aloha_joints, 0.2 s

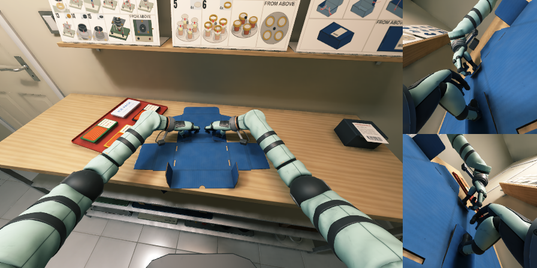R joints 52 20 -19 63 101 -73 -48, 619 -53 19, 23 34 -91, 17 91 38, 15, tips 13 20 90, 14 58 90, 5 37 56. L joints 56 25 -32 62 108 -62 -50, 619 37 19, 23 -34 -91, -17 91 -38, 15, tips 14 -20 90, 14 -58 90, 6 -37 56. Torso joints 245. Base. Head 0 39. Camera 145 -1 512, 70 -1 -72, -1 -100 0
[0.977, 0.442, -0.559, 1.087, 1.884, -1.084, -0.868, 0.18, 0.014, -0.020, 0.090, 0.014, -0.058, 0.090, 0.006, -0.037, 0.056, 0.916, 0.354, -0.325, 1.092, 1.762, -1.273, -0.834, 0.18, 0.013, 0.020, 0.090, 0.014, 0.058, 0.090, 0.005, 0.037, 0.056, 0.245, 0.000, 0.000, 0.000, -0.007, 0.673]

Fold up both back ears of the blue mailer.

[0.973, 0.440, -0.555, 1.086, 1.887, -1.083, -0.875, 0.09, 0.014, -0.026, 0.089, 0.015, -0.053, 0.089, 0.006, -0.038, 0.054, 0.913, 0.354, -0.325, 1.093, 1.760, -1.270, -0.836, 0.11, 0.014, 0.025, 0.089, 0.015, 0.053, 0.089, 0.005, 0.038, 0.054, 0.245, 0.000, 0.000, 0.000, -0.007, 0.674]
